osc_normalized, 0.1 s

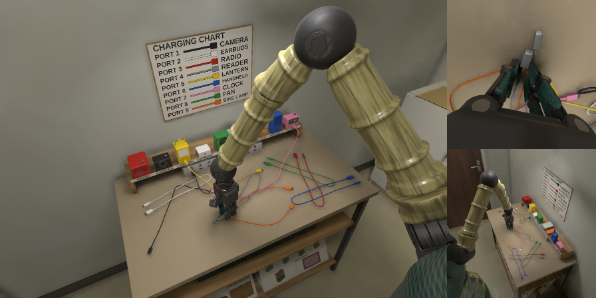R 622 -385 22, -2 -1 -100, 75 -66 0, 21. Base. Camera 477 211 852, 18 -74 -64, -98 -19 -5

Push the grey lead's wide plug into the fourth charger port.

[-0.003, 0.002, -0.001, 0.000, 0.006, -0.007, 0.62, 0.000, 0.000, 0.000]
